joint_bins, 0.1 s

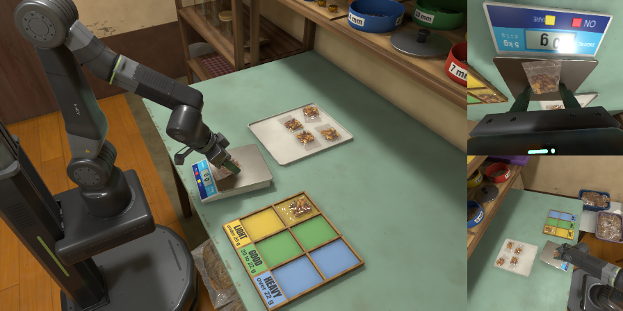R joints 25 13 110 27 30 -45, 434 -180 62, 54 0 -84, 0 100 0, 57. Torso joints 302. Base. Camera 161 -865 781, 28 68 -68, 90 -42 -5

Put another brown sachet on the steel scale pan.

128 128 128 128 128 128 163 128 128 128 128
